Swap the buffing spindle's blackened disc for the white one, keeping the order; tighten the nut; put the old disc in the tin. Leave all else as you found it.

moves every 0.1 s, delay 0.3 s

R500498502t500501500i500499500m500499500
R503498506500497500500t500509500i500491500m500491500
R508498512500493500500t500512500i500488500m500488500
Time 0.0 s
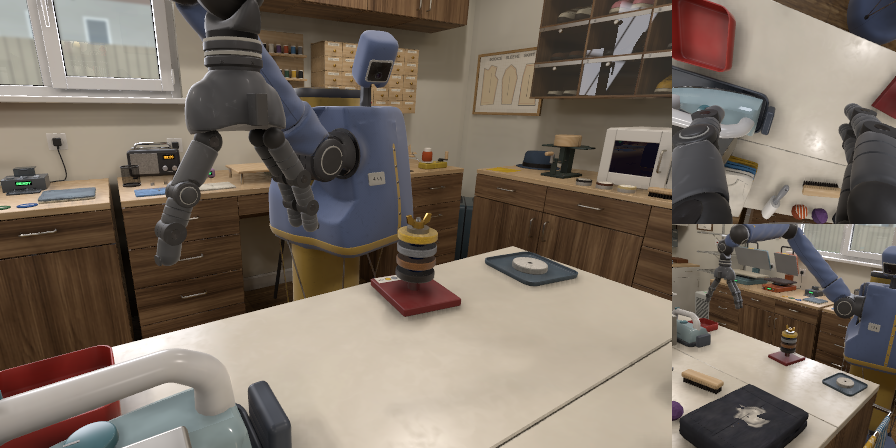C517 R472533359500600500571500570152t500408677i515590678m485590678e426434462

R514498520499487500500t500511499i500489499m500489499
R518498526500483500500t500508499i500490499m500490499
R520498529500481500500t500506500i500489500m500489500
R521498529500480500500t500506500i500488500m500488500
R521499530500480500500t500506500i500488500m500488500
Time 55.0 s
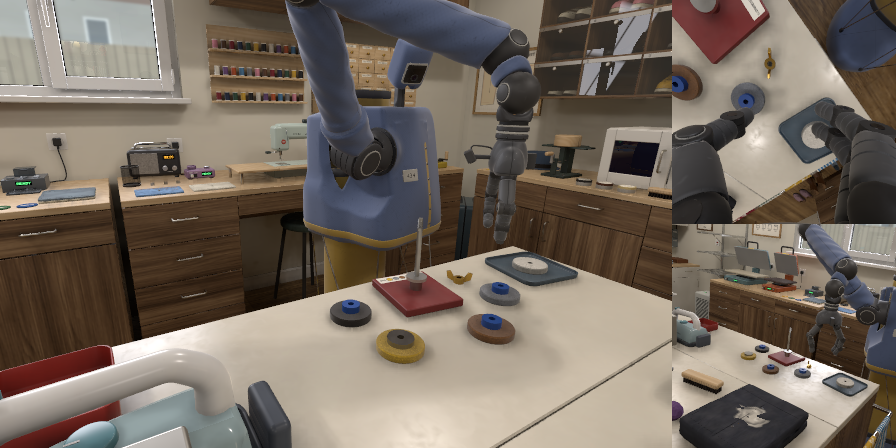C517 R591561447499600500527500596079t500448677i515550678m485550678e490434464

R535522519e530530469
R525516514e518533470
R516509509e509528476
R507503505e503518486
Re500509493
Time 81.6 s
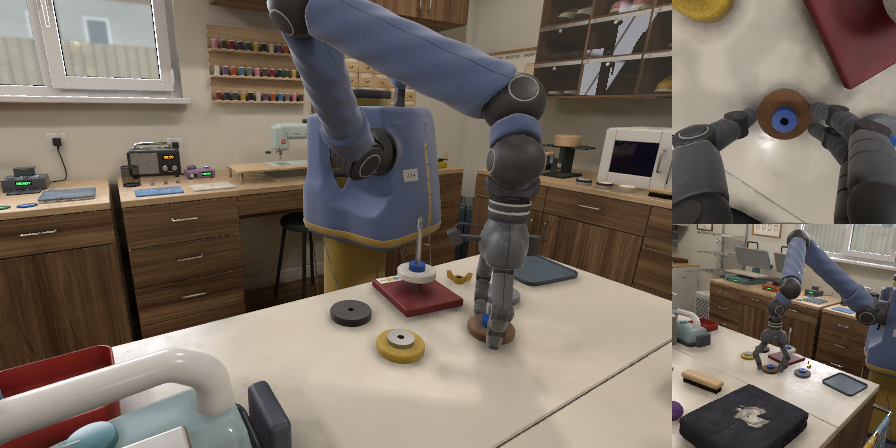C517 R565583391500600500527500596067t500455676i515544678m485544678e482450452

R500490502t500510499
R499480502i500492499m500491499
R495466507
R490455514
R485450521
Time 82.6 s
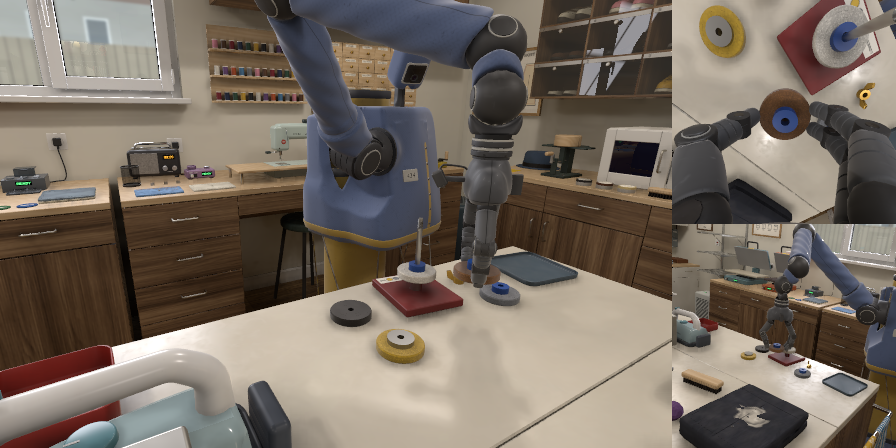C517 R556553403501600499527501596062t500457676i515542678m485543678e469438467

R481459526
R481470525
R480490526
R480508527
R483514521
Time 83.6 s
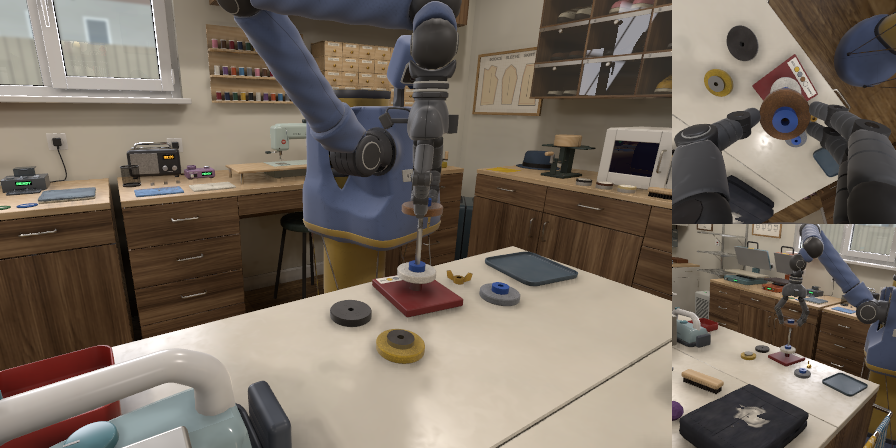C517 R539540423500600500527500596062t500457676i515542678m485542678e448435485

R500500501
R500502501
R500503501
R500504501
R500504502
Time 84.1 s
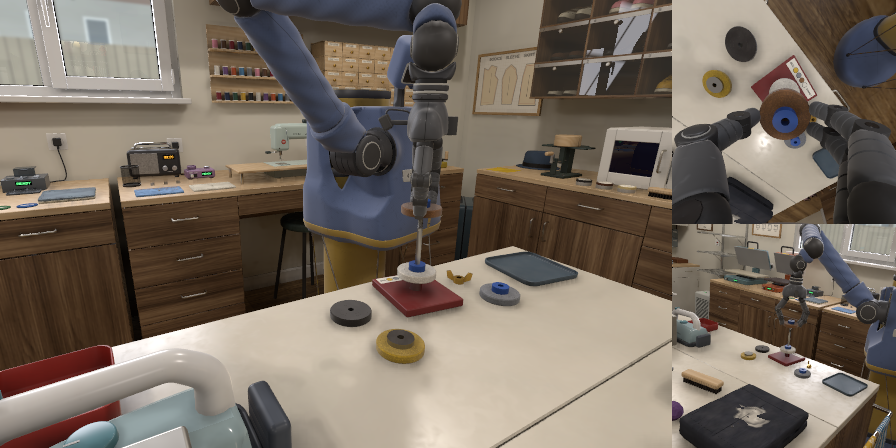C517 R539540423500600500527500596062t500457676i515542678m485542678e448435485

R500504502
R500502502
hold
hold
hold
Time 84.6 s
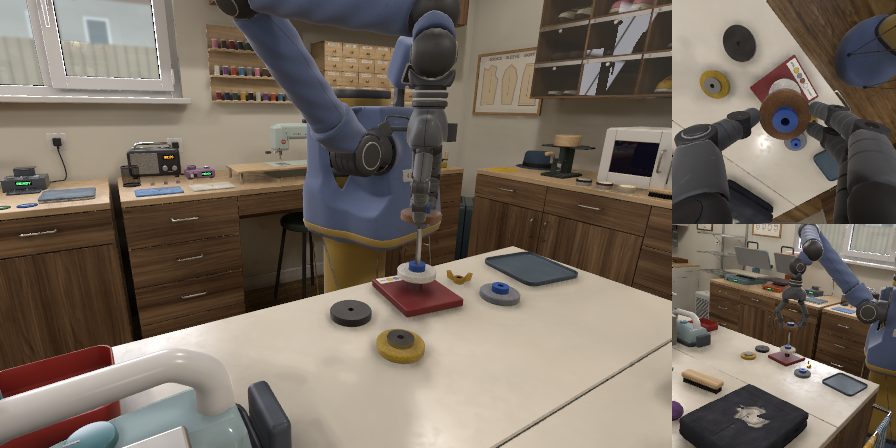C517 R539543423500600500527500596062t500457676i515542678m485542678e447436484

R500501501
R500504501
R500506502
R500507502
R500508501
R500506501
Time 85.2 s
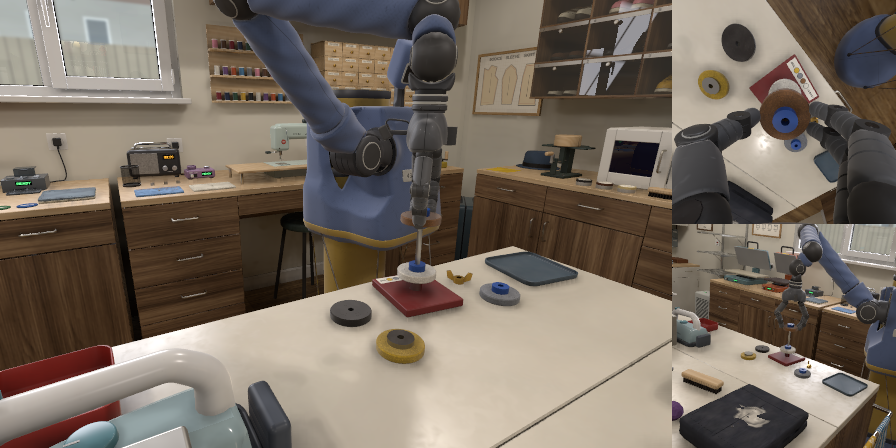C517 R539545423500600500527500596062t500457676i515542678m485542678e447437483

R500503502
hold
hold
R501501502497500501500
R501501502495500501500
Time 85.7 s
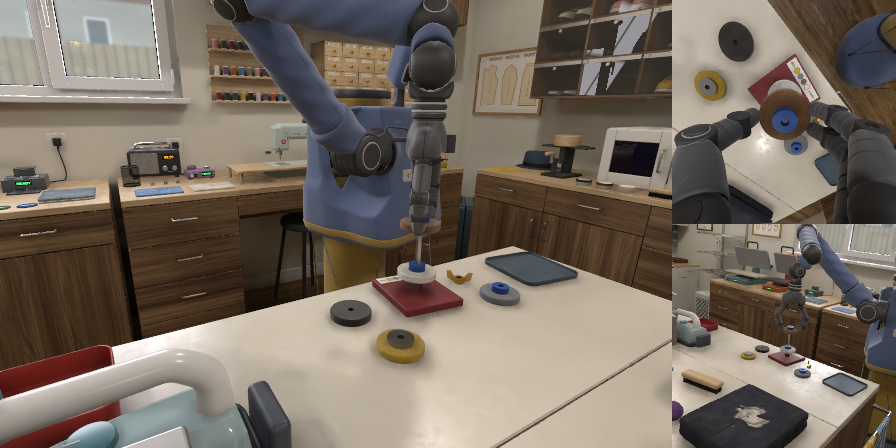C517 R539547423500600500527500596062t500457676i515541677m485542678e447439481

R500501501501500500500
R499501499508500498500
R500501499506500498500
R500498502498500500500
R500497503
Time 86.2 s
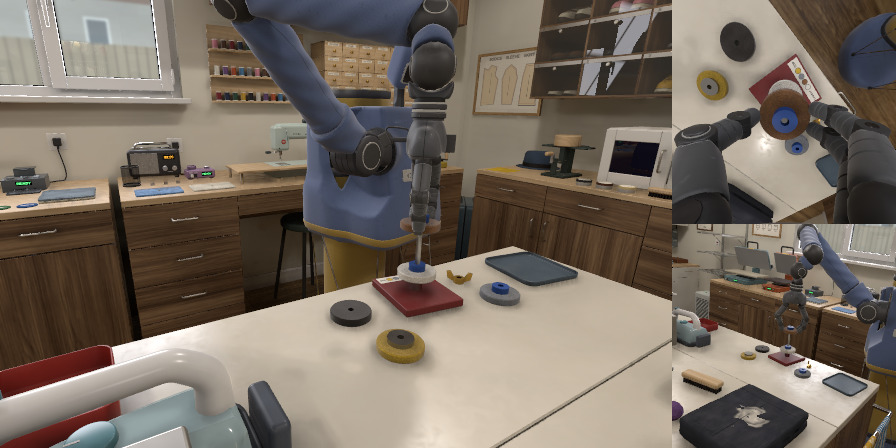C517 R539548423500600502527498596062t500458676i515541678m485542678e447439481

hold
hold
R501503501
R500509502
R500516502
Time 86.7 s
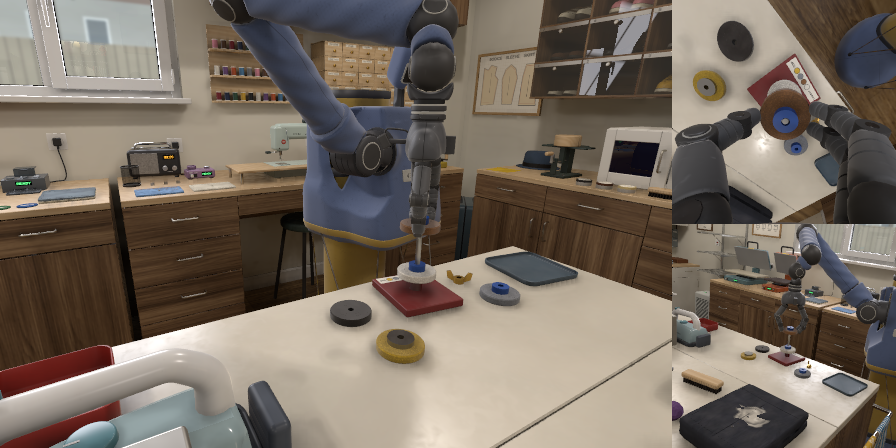C517 R539548423500600500527500596061t500458676i515542678m485543678e447439481

R500522501
R500526501
R500527502
R500521502
R500513501499500500500
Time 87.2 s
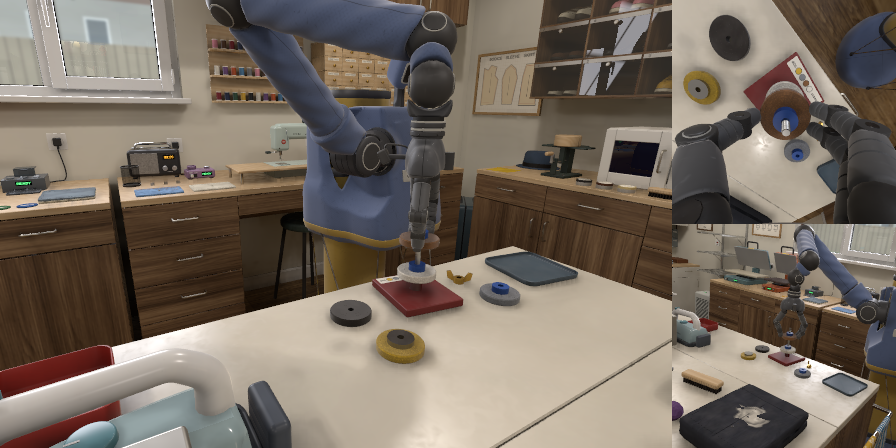C517 R539558423500600500527500596061t500458676i515542678m485543678e446443477

R500504502
hold
hold
R500499501
Rt500506499i500495499m500494499
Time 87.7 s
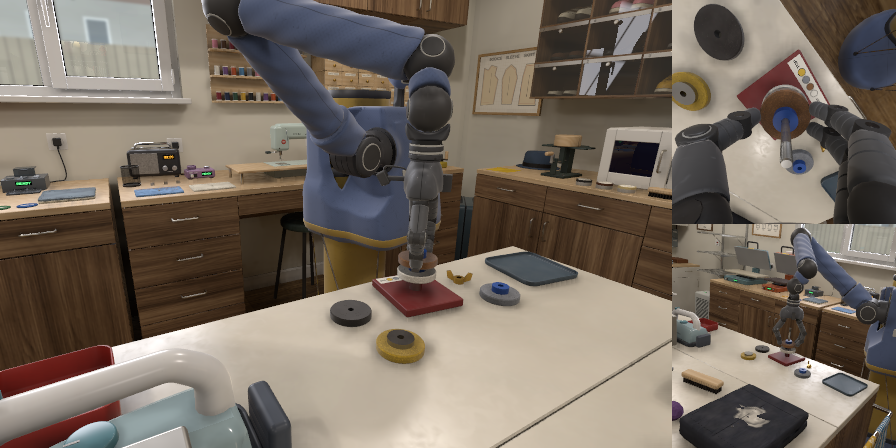C517 R539564423500600500527500596062t500458676i515542678m485542678e446447474

Rt500502500i500498500m500498500
R500499502t500499500i500501500m500501500
Rt500498500i500502500m500502500
R500499501t500497500i500503500m500503500
Rt500496500i500504500m500504500
Rt500492500i500507500m500507500
Rt500494500m500505500
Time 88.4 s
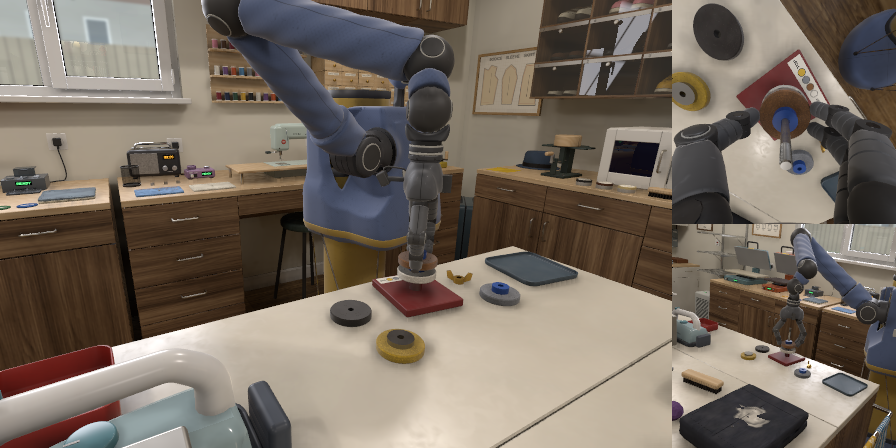C517 R539565423500600500527500596067t500455677i515544678m485545678e445447474

R501497502i500503500
R501491502
R500482502
R500467501
R500455501
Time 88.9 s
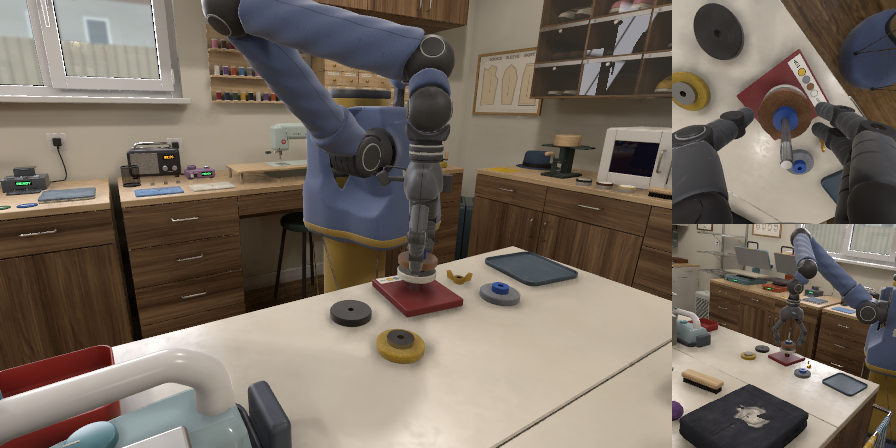C517 R540564423500600500527500596079t500448677i515550678m485551678e446446474

R502453502
R504460502
R511479501
R520498500
R531516501
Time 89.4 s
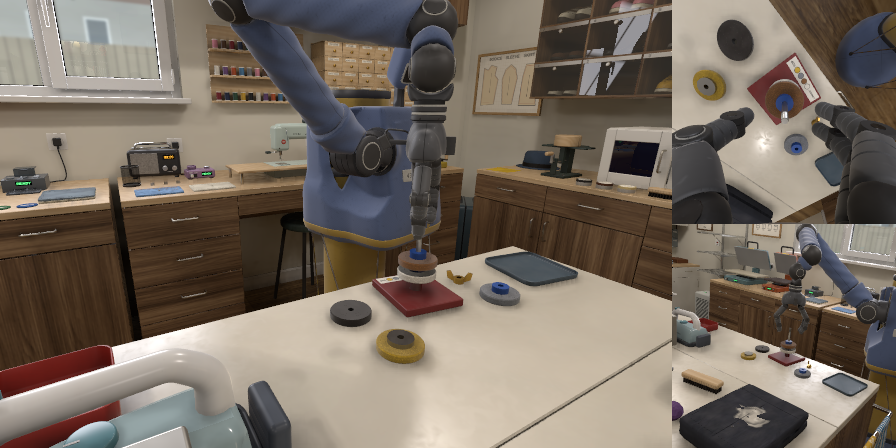C517 R541543423501600499527501596080t500448677i515550678m485551678e447438482

R539526501
R542531502500500500500
R543533502
R543533502
R542532502
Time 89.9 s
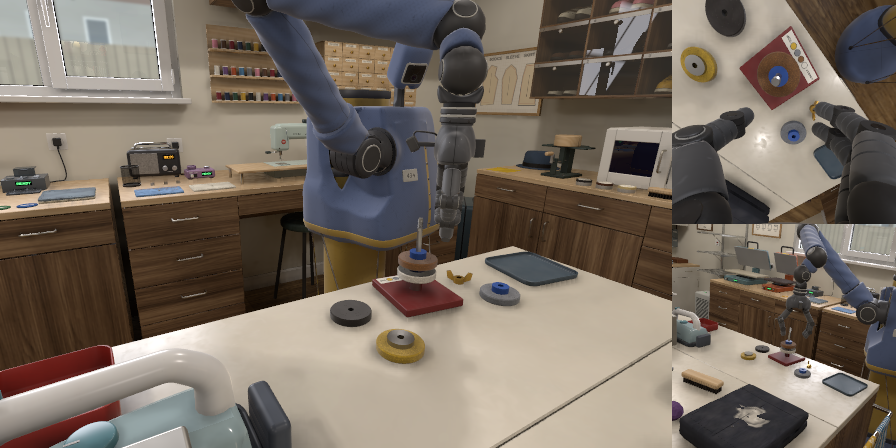C517 R556552423499600500527500596080t500448677i515550678m485551678e461436473

R539529502e527522467
R535525502e522526468
R525519501e516519477
R515511501
R507503502
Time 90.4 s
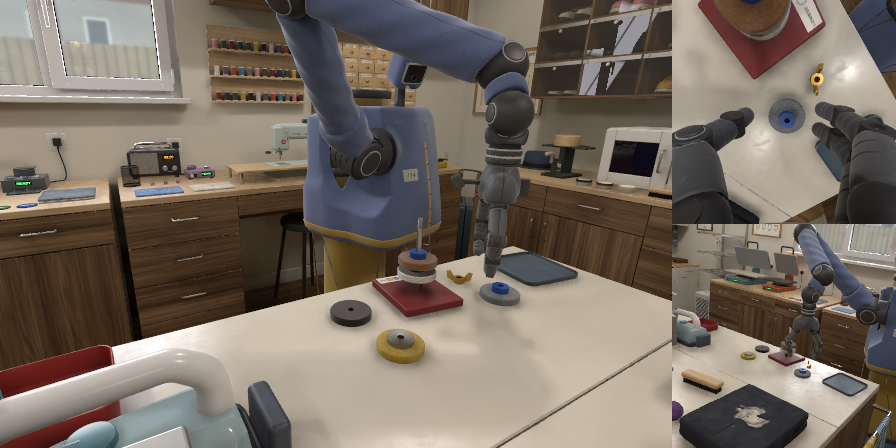C517 R578570423499600500527500596080t500448677i515550678m485551678e480443459

hold
hold
hold
R500505501
R500511500
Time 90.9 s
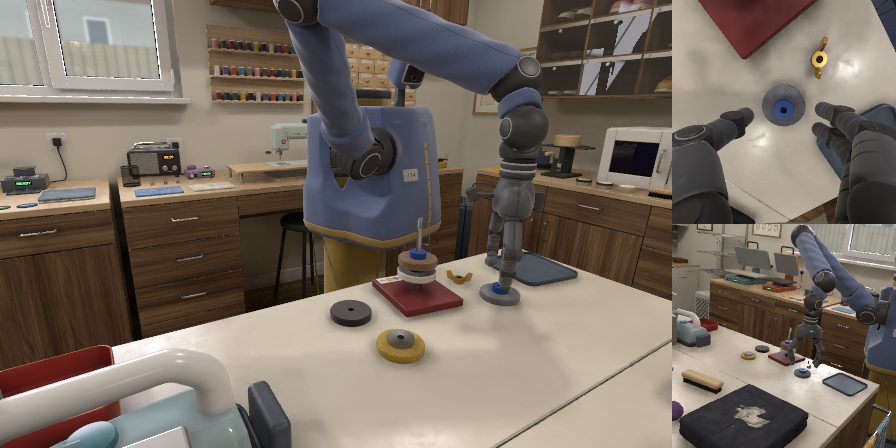C517 R581572423500600500527500596080t500448677i515550678m485551678e483444456

R500518500
R500521501
R500518502
R500510501
R500503501
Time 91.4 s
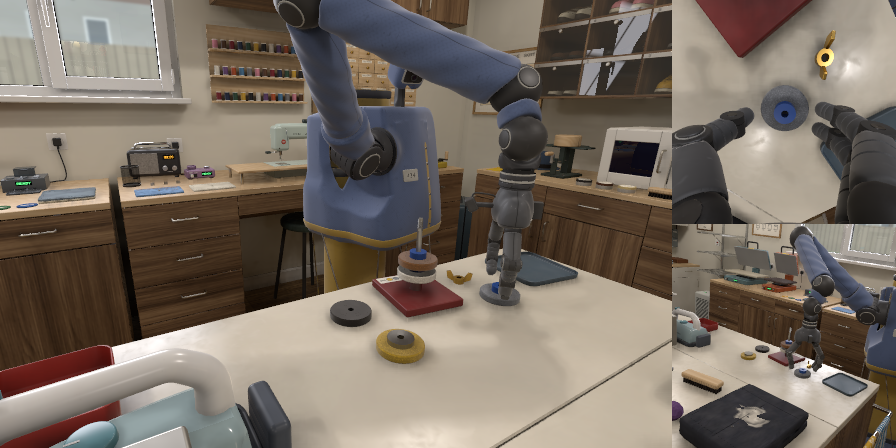C517 R581581423500600500527500596080t500448677i515550678m485551678e485447453

hold
hold
R500499501t500504500i500496500m500496500
Rt500505500i500495500m500495500
Rt500505500i500495500m500495500
Rt500505500i500495500m500495500
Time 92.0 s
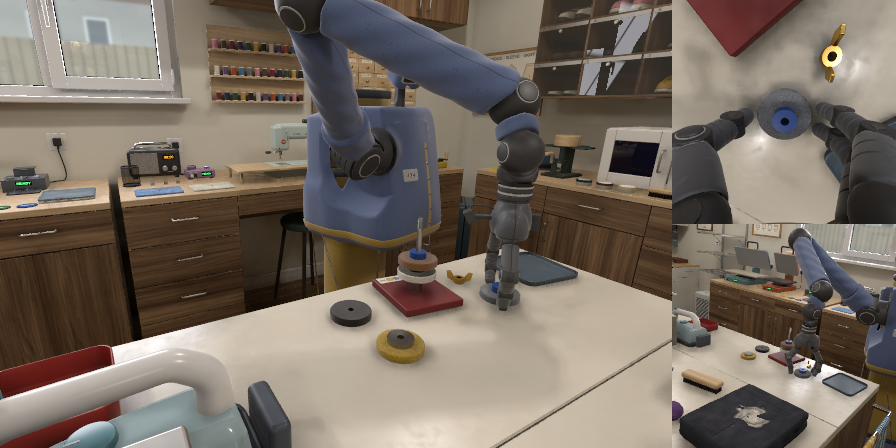C517 R581583423500600500527500596078t500449677i515549678m485550678e485449452

R500498502t500505500i500495500m500495500
Rt500501500i500495500m500499500
Rt500503500i500498500m500498500
Rt500507499i500496500m500495500
R500497501t500511498i500494499m500493499
R500490501i500493499
R498480501t500511498i500491499m500491499
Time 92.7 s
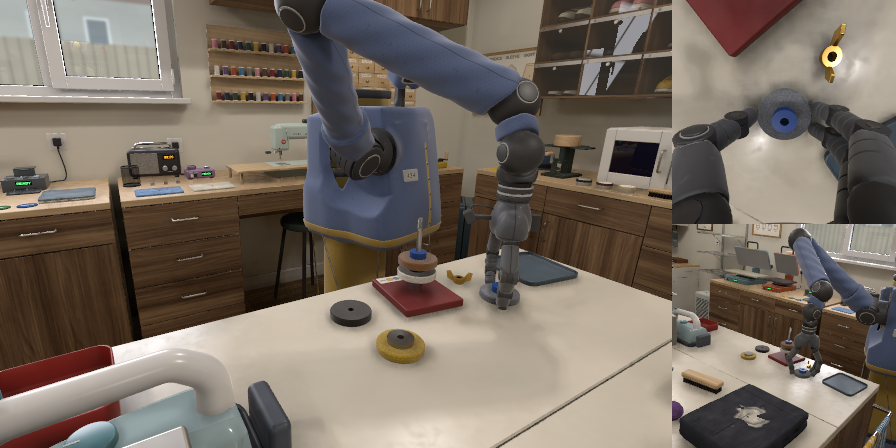C517 R581583423500600500527500596066t500455677i515543678m485544678e485449452

R492466502
R484455502
R475450502
R470450502
R467452502
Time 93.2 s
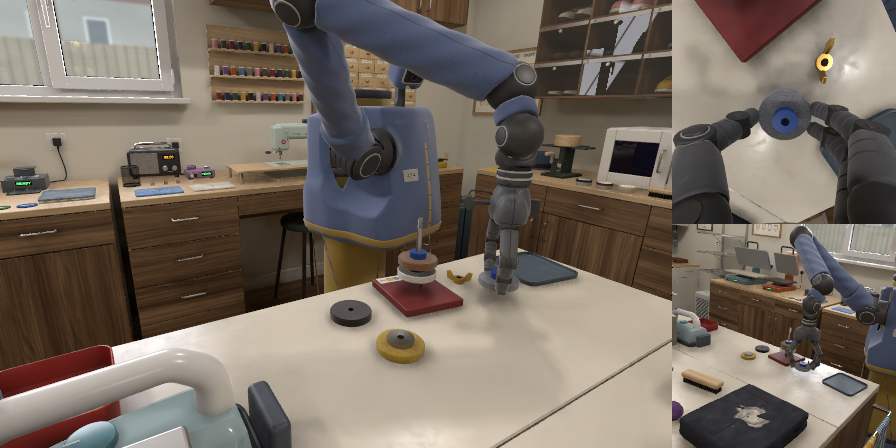C517 R577568423501600500527500596063t500457676i515542678m485543678e479444457

R467452502e471491524
R467452502e473492524
R467453502
R468460502e482486527
R469470502e488480532
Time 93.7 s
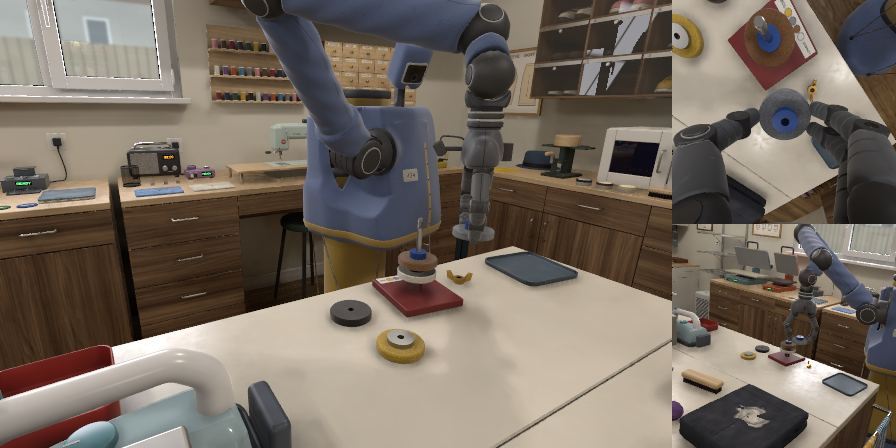C517 R561546423501600500527500596062t500457676i515542678m485542678e462438471

R467490501e485489524
R466507501
R472515501
R482511501
R493504502
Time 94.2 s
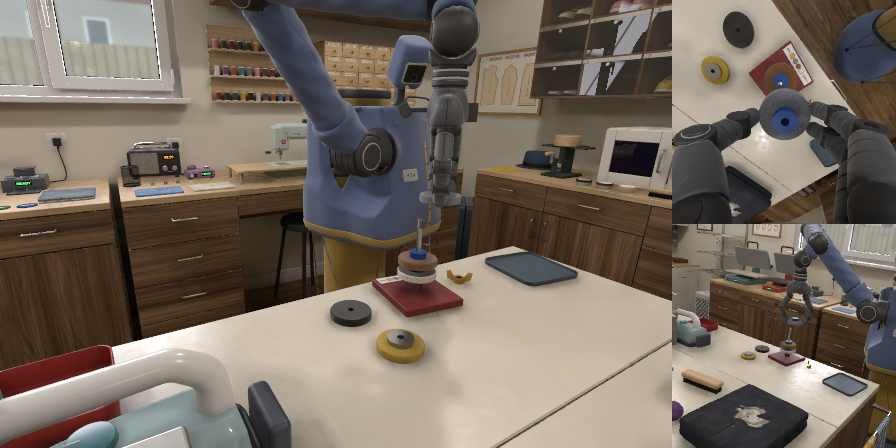C517 R542537423501600500527500596062t500457676i515542678m485542678e451434484

hold
hold
hold
R499500501
R500502501
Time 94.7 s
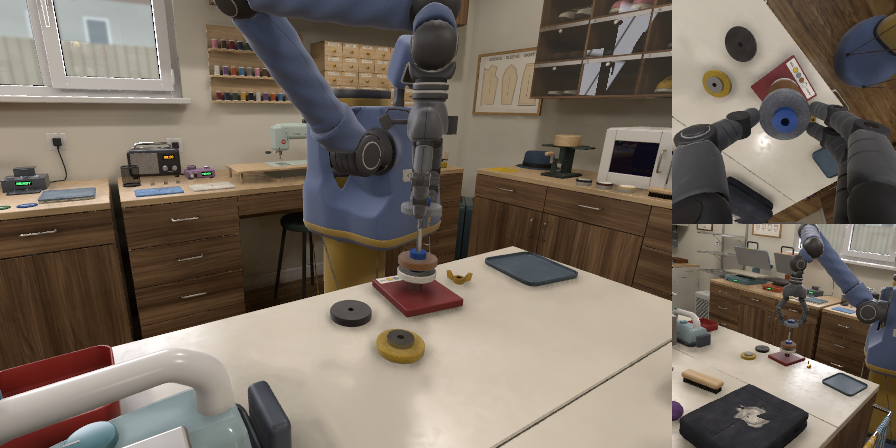C517 R540539423500600500527500596062t500457676i515542678m485542678e447436484

R500504501
R501505501
R500505501
R500504502
hold
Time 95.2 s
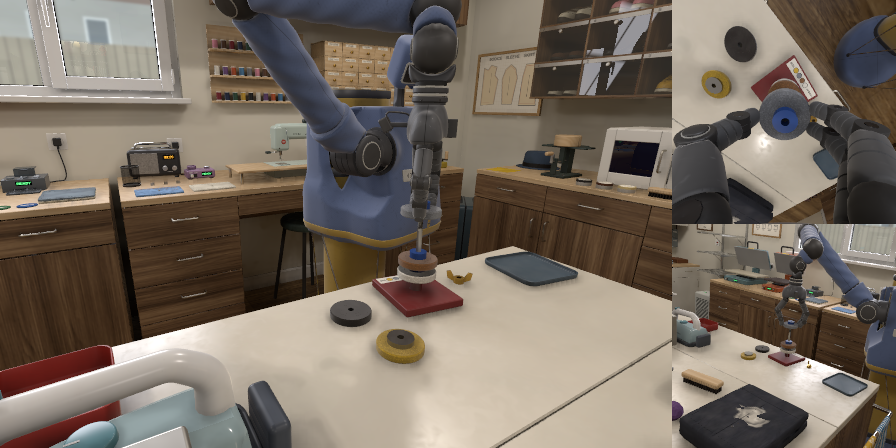C517 R539541423500600500527500596062t500457676i515542678m485542678e447437483

hold
hold
hold
R500501501
R500503501
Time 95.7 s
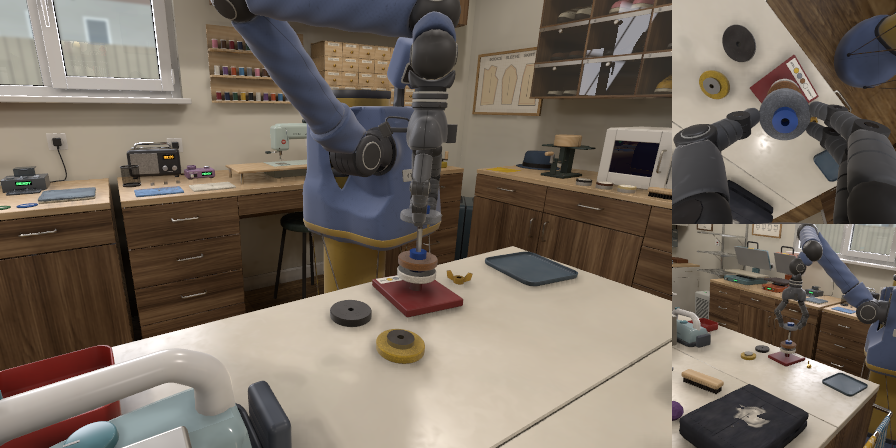C517 R539543423500600500527500596062t500457676i515542678m485542678e447438482

R500506501
R500508502
R500508502
R500506501
R500503501
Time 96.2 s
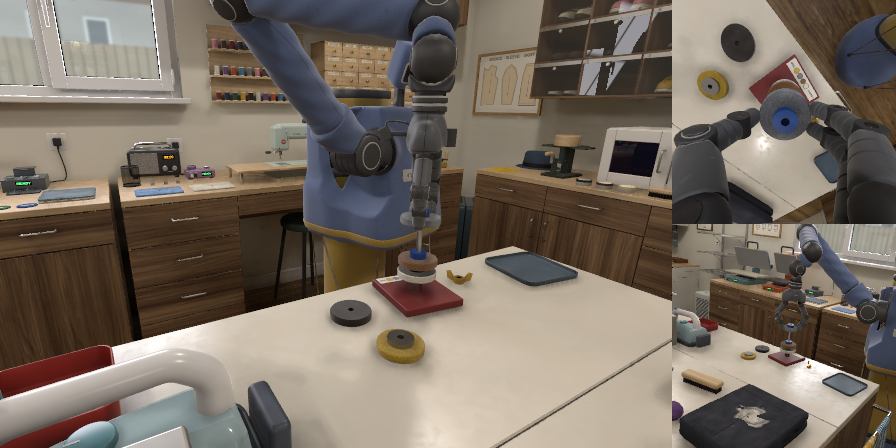C517 R539546423500600500527500596062t500458676i515542678m485542678e446439481

hold
hold
R500501502497500501500
R500500503495500501500
R500500501501500500500
R500501499508500498500
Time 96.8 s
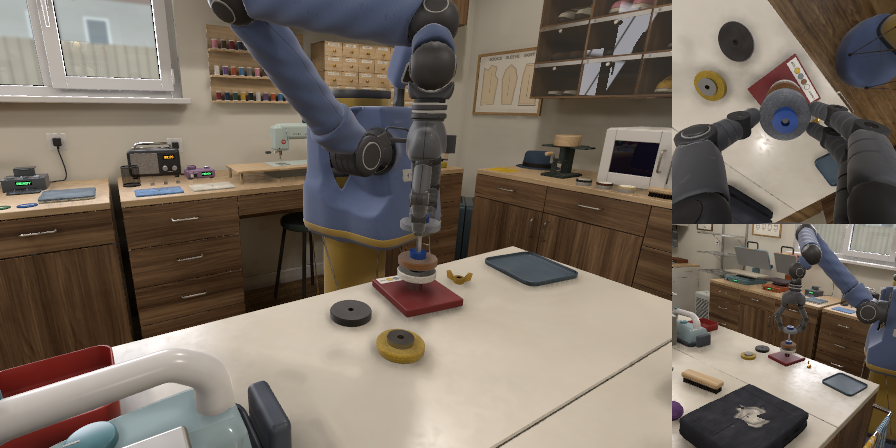C517 R539547423500600500527500596062t500458676i515542678m485542678e446440480

R500501499505500498500
R500498502498500500500
R500496503496500501500
hold
hold
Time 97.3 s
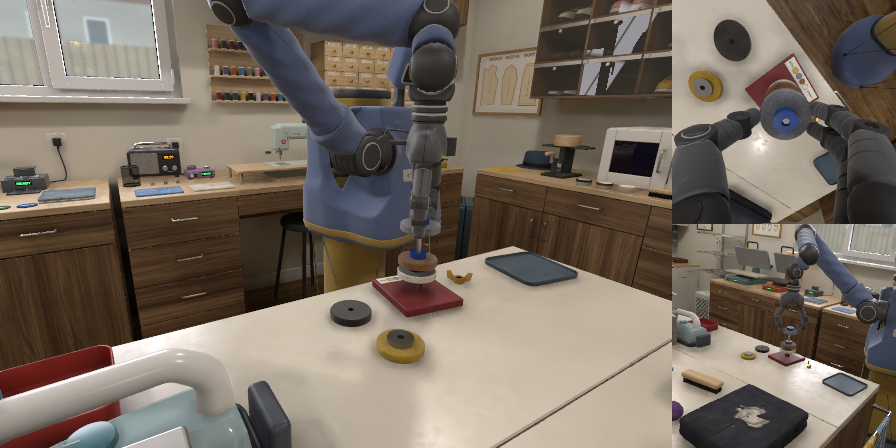C517 R539548423501600502527498596061t500459676i515542678m485543678e446441480

hold
R500504502
R500509502
R500516502
R500520501
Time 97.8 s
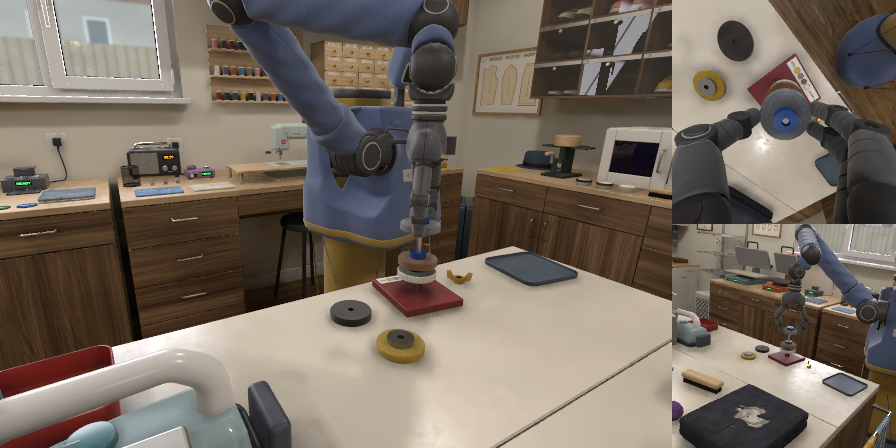C517 R539548423500600500527500596061t500458676i515542678m485543678e446441480

R500518502
R500512502
R500505502
hold
hold
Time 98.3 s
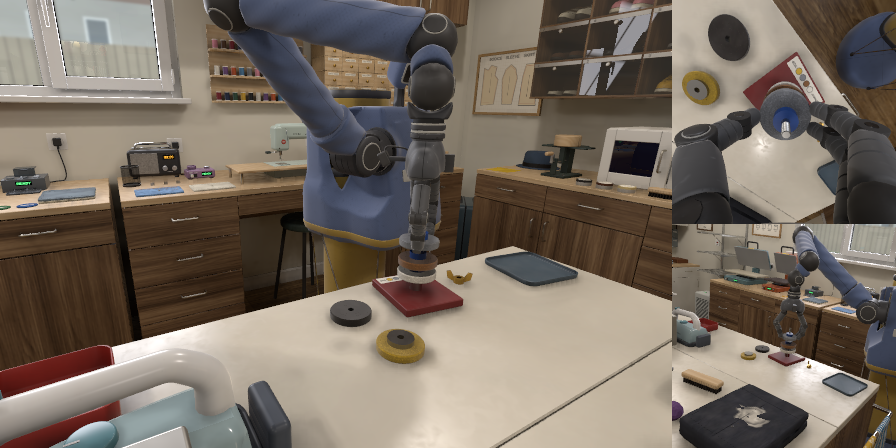C517 R539557423500600500527500596062t500458676i515542678m485543678e445445476

hold
R500499501t500504500i500496500m500496500
R500500501t500501500i500499500m500500501
Rt500499500i500501500m500502500
Rt500498500i500503500m500503500
Rt500497500i500504500m500504500
Rt500492500i500507500m500507500
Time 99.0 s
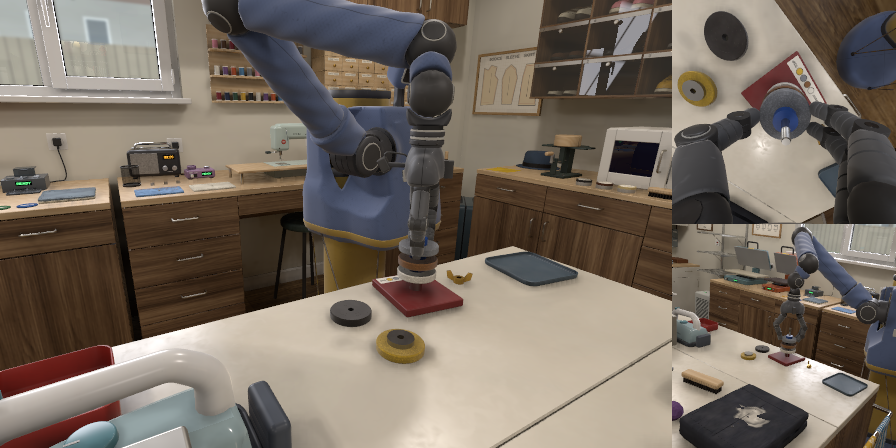C517 R539559423500600500527500596064t500457676i515543678m485544679e445445475

Rm500505500
R500497502
R500489502
R500479502
R500464502
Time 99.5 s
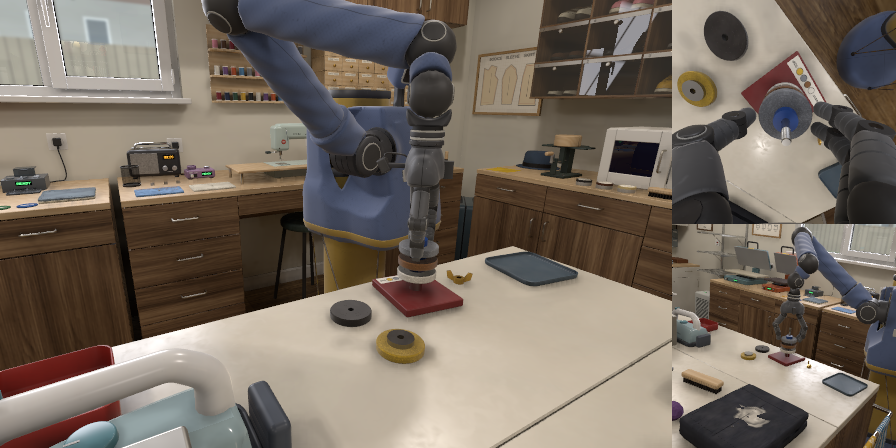C517 R539558423500600500527500596079t500449676i515550678m485550679e445445475

R500453500
R497452490
R493461479
R489477469
R487492464
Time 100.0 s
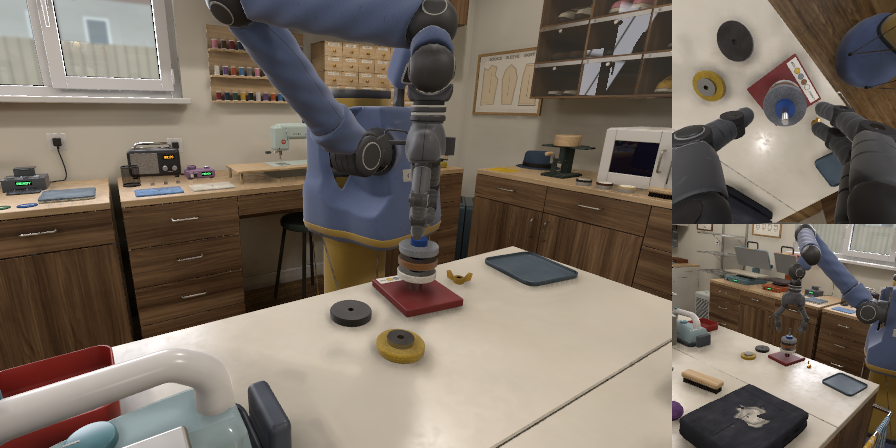C517 R539543422500600500527500596080t500448676i515551678m485551679e447437483

R487514464
R489531466
R488543468
R488545468
R488545468
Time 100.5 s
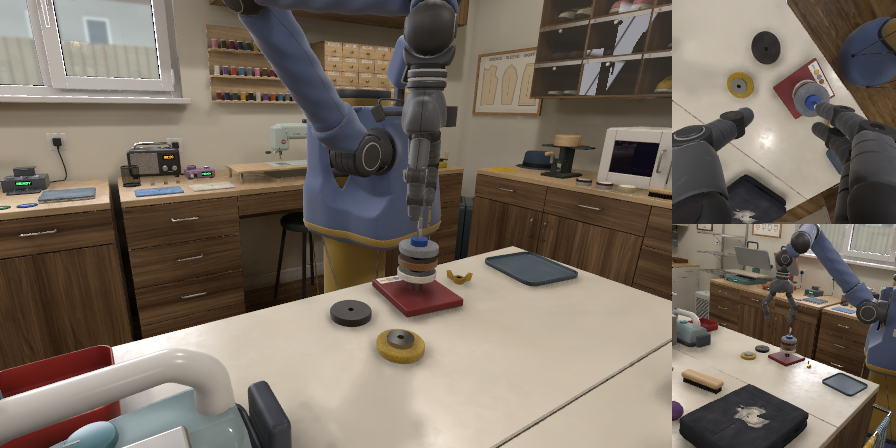C517 R533541403500600501527499596080t500448676i515551678m485551679e452437478

R489544468
R489541469
R490537473
R493528480
R496517489
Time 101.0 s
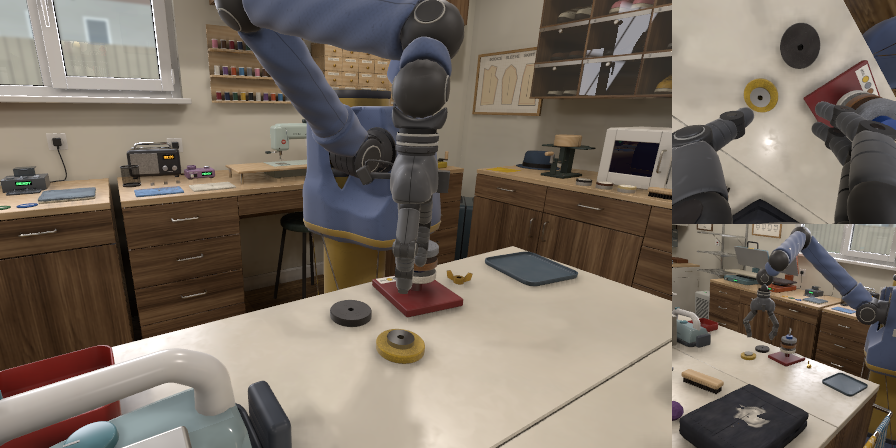C517 R527564386500600501527499596080t500448676i515551678m485551679e455448465

R498507496
R499501500
hold
hold
R501504501
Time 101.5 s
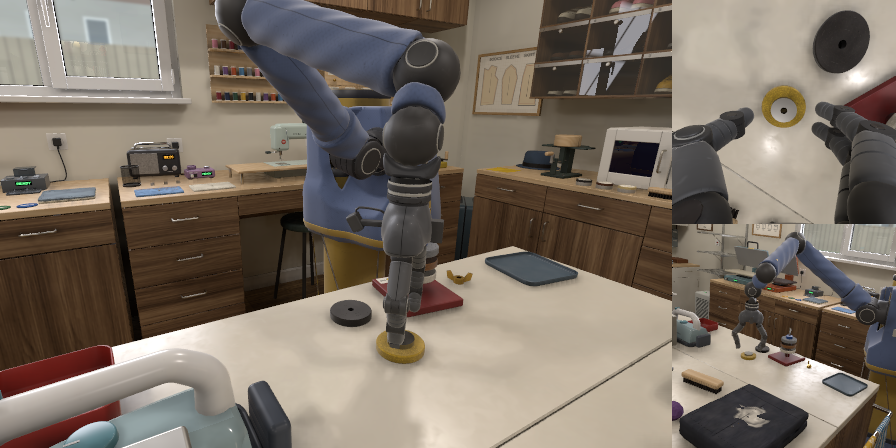C517 R524573379500600500527500596080t500448676i515551678m485551679e456453461

R501510501
R501516501
R501518501
R501515501
R500509501
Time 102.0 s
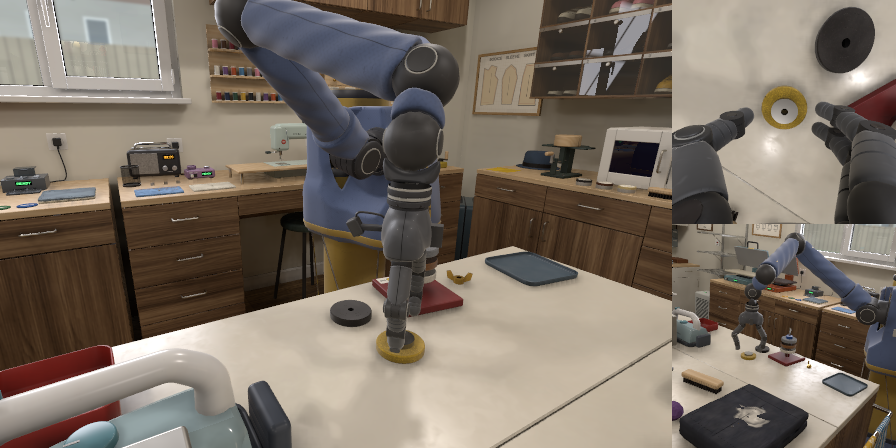C517 R525577379500600500527500596080t500448676i515551678m485551679e456455459

R500503502
hold
hold
R500498501
Rt500504501i500496500m500496500
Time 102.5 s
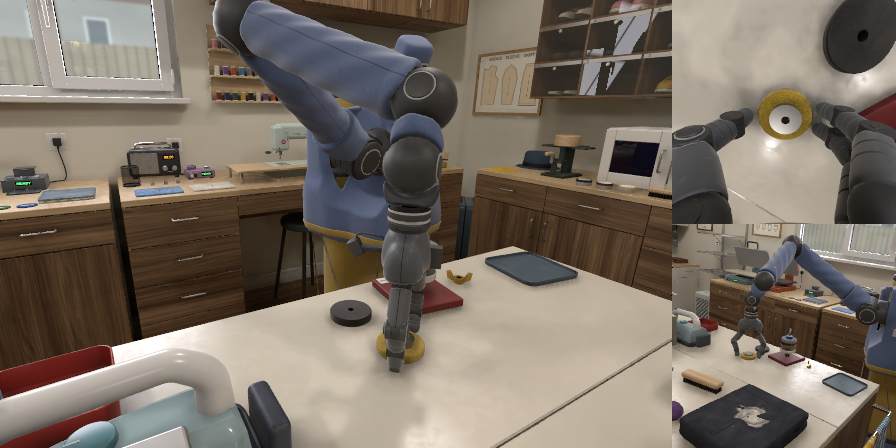C517 R525583379500600500527500596080t500448676i515551678m485551679e455458458

Rt500505501i500495500m500495500
Rt500505500i500495500
Rt500505500i500495500m500495500
Rt500505500i500495500m500495500
Rt500501500i500495500m500499500
Rt500502499i500499499m500498499
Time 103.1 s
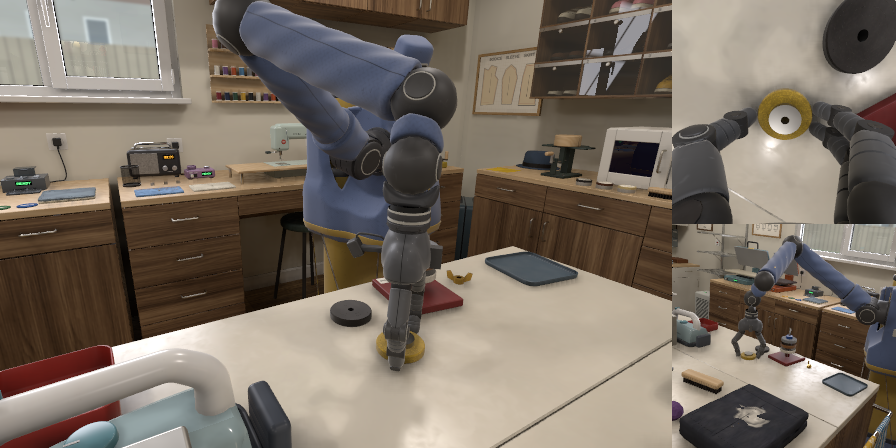C517 R525583379500600500527500596068t500454677i515544678m485545678e455458458

Rt500506499i500496499m500495499
Rt500511498i500494499m500493499
Rt500511498i500493499m500493499
R500496502t500511498i500492499m500491499
R500489502i500491499
R500479503m500491499
R503465510
R506454519
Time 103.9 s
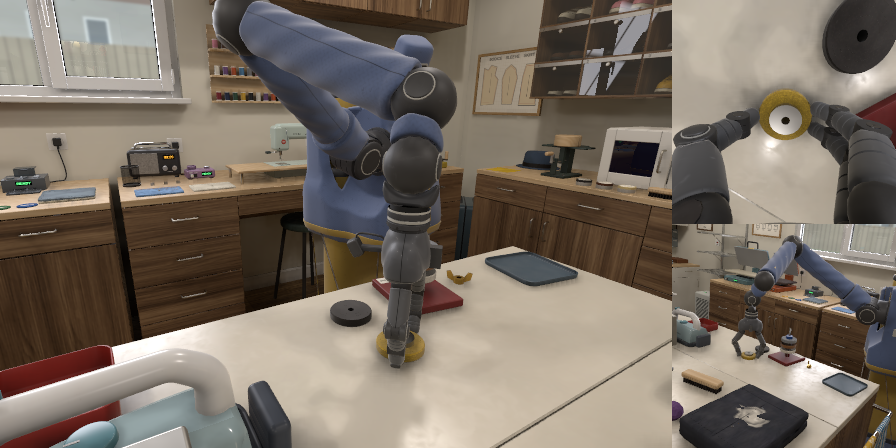C517 R525580379500600500527500596064t500457676i515542678m485543678e455457458

R510449528
R511450534
R511452536
R512453536
R512453537
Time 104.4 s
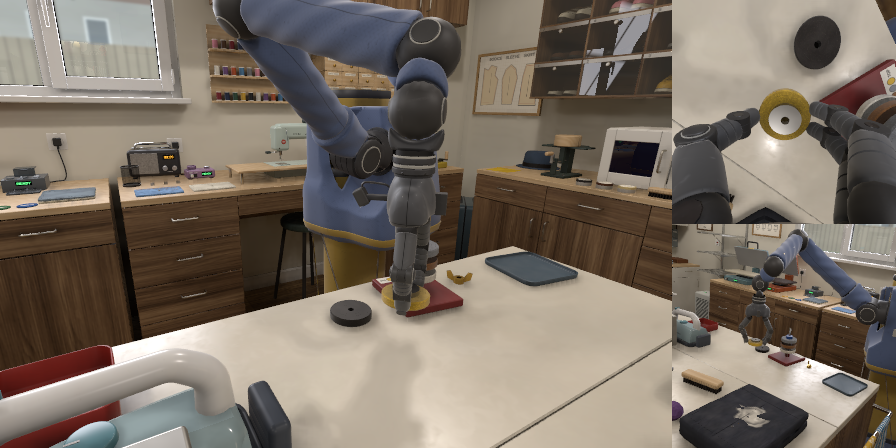C517 R528560389500600499527501596063t500457676i515542678m485543678e453447468

R512454537
R511460536
R512469535
R512490537
R513508537
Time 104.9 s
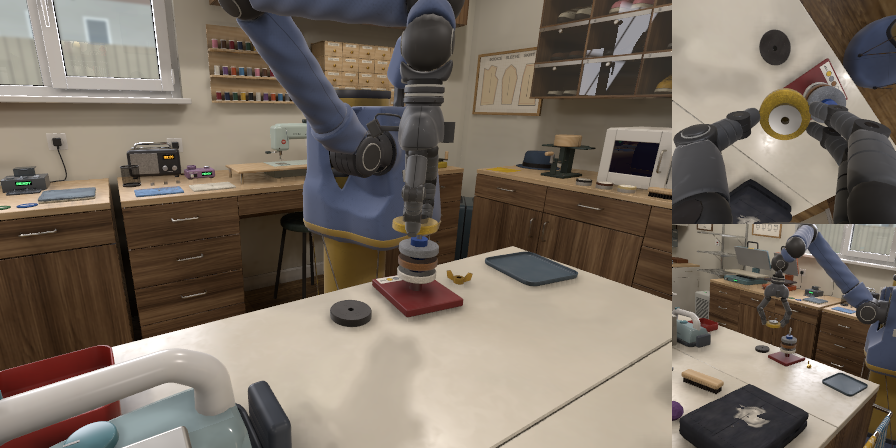C517 R534537407500600499527501596062t500457676i515542678m485542678e451436482

R509515529
R506510519
R503504510
hold
R500498502
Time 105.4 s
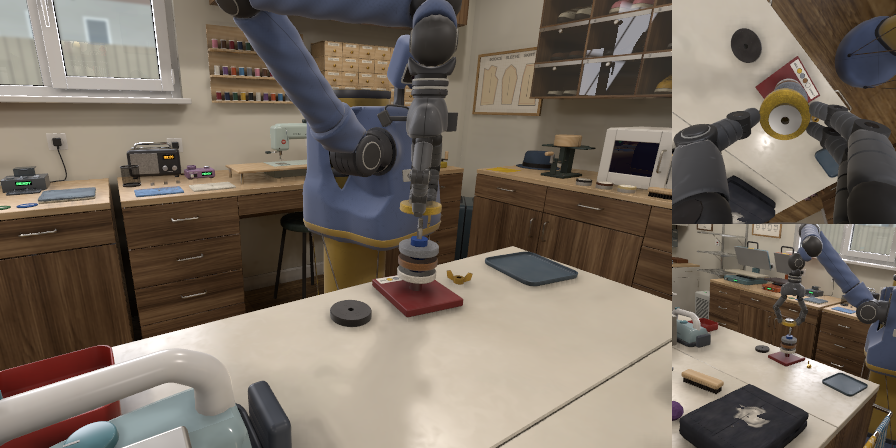C517 R539539422500600500527500596062t500457676i515542678m485542678e447436484

hold
hold
R501500501
R501502501
R500503501
R500504501
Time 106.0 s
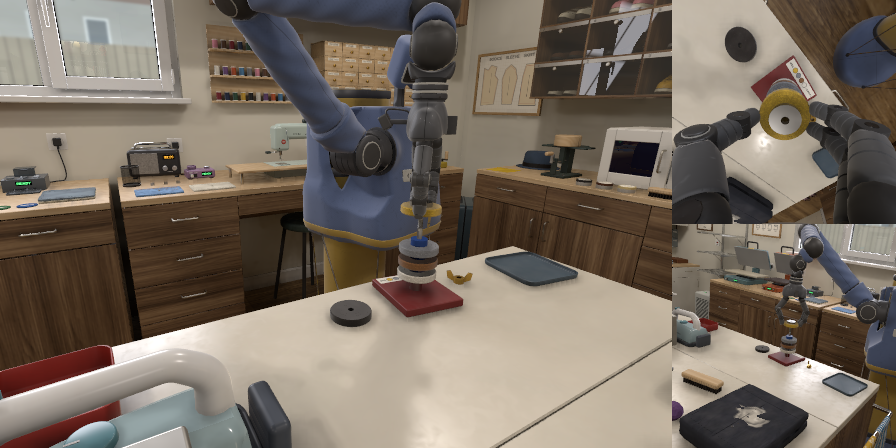C517 R539540423500600500527500596062t500457676i515542678m485542678e447437484

R500504502
R500504502
hold
hold
hold
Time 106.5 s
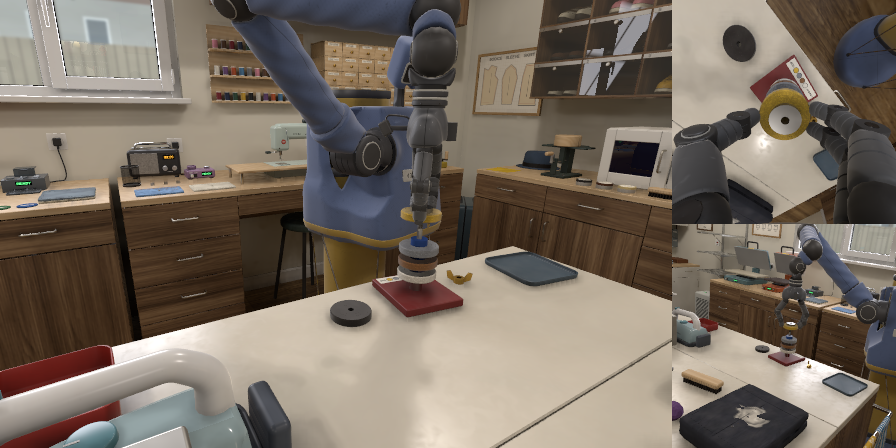C517 R539543423500600500527500596062t500457676i515542678m485542678e447438482

R500501502
R500504502
R500506501
R500507501
R501507502
R501506502
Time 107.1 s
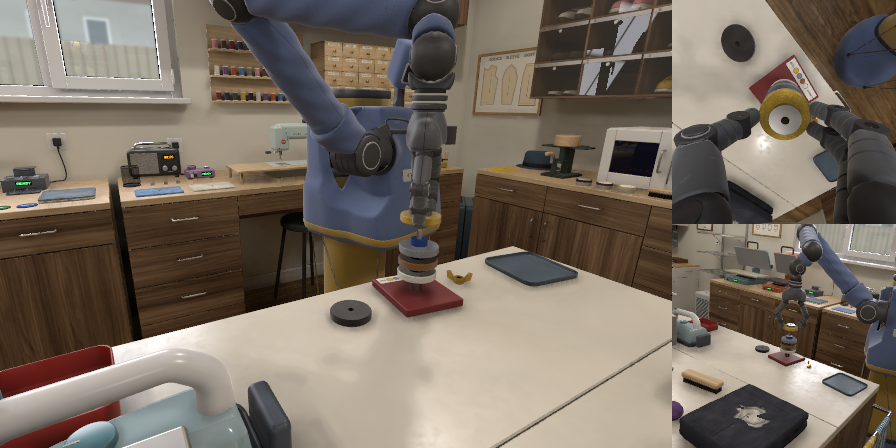C517 R539544423500600500527500596062t500457676i515542678m485542678e446439481

R500503501
hold
hold
hold
R500502502
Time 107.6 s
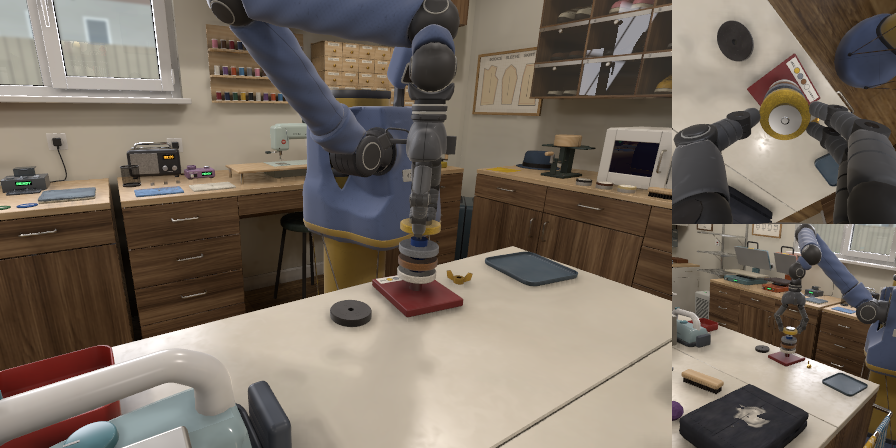C517 R539548423500600500527500596062t500458676i515542678m485542678e446441480

R500506502
R500508501
R500506501
R500503502
hold
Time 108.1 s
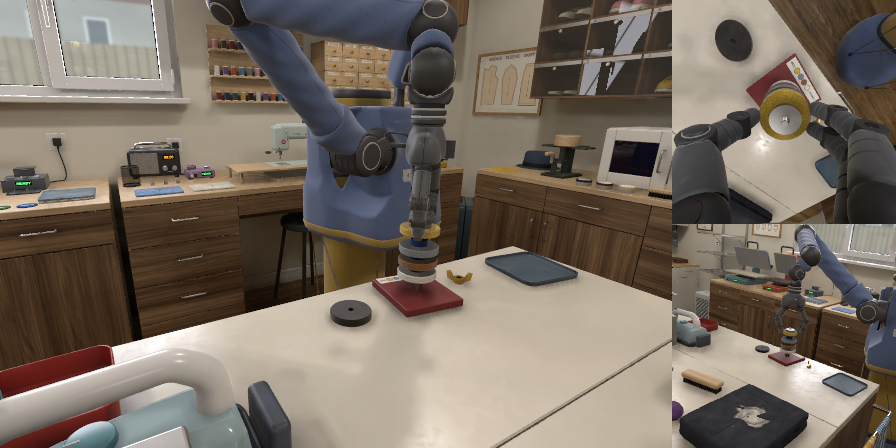C517 R539551423500600500527500596062t500458676i515542678m485542678e446442479

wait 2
Rt500504500i500496500m500496500
R500499501t500501500i500500501m500500501
Rt500499500i500502500m500502500
Rt500498500i500503500m500503500
Rt500496499i500503499m500503499
